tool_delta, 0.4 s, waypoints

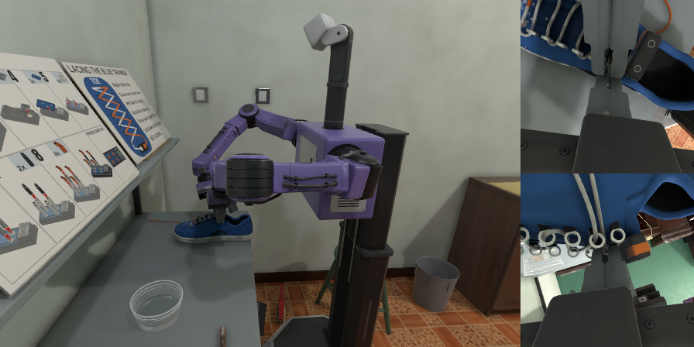R -149 452 928, 38 58 -72, 92 -16 36, 4. L -134 468 895, -12 94 32, 94 1 33, 2. Base. Camera 567, 1 31 95, 100 -2 0

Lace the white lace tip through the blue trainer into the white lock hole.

R499497499500500500515 L498501500500500500498 B500500500
